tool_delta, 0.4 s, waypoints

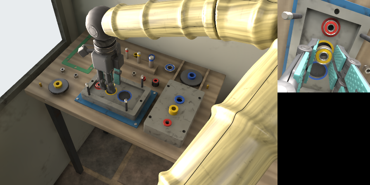R -90 640 566, 1 100 0, 45 0 89, 29. Camera 707, 0 77 63, 100 0 0

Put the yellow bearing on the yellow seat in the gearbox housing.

R500499506500500500471
